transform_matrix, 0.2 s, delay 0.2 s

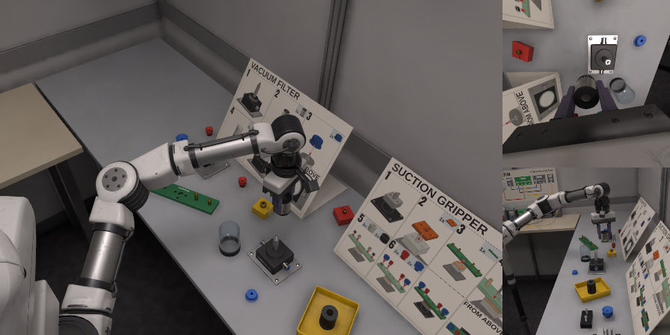R 727 300 167, 1 -1 -100, -81 -58 -1, 37. Camera 447 -354 1010, 20 67 -71, 96 -28 1
matrix: 0.580 -0.814 0.014 0.727 -0.814 -0.580 -0.007 0.300 0.014 -0.008 -1.000 0.167; gripper: 0.037

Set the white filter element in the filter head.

matrix: 0.710 -0.704 0.012 0.697 -0.704 -0.710 -0.013 0.250 0.017 0.001 -1.000 0.150; gripper: 0.030
